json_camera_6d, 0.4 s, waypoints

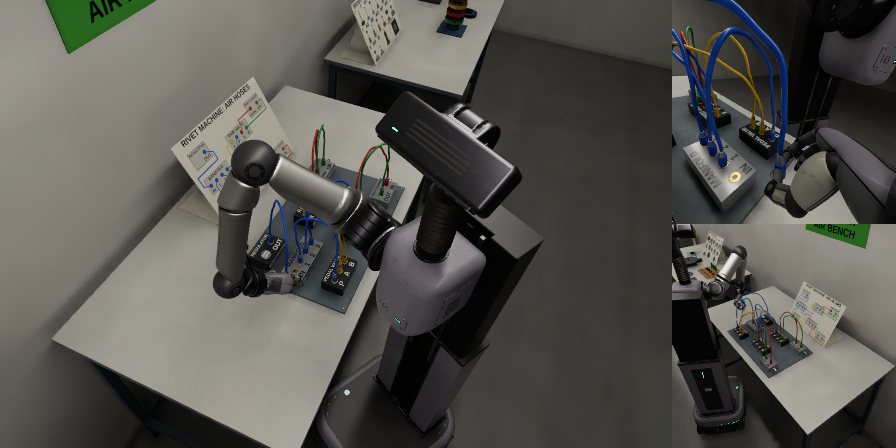R -126 138 1198, 9 4 100, 99 13 -9, 3, tips 16 27 91, 16 48 92, 6 37 53, -8 36 47. Base. Camera 1118, 4 -65 -76
{"arm": {"position": [-0.126, 0.138, 1.198], "rotation": [0.131, -0.991, 0.025, 0.988, 0.128, -0.092], "gripper": 0.003, "thumb": [0.016, 0.027, 0.091], "index": [0.016, 0.048, 0.092], "middle": [0.006, 0.037, 0.053], "ring": [-0.008, 0.036, 0.047]}, "base": [0.000, 0.000, 0.000]}

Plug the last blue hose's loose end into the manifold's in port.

{"arm": {"position": [-0.117, 0.107, 1.240], "rotation": [0.147, -0.952, -0.269, 0.975, 0.185, -0.122], "gripper": 0.000, "thumb": [0.018, 0.050, 0.074], "index": [0.020, 0.026, 0.074], "middle": [0.006, 0.037, 0.053], "ring": [-0.008, 0.036, 0.047]}, "base": [0.000, 0.000, 0.000]}
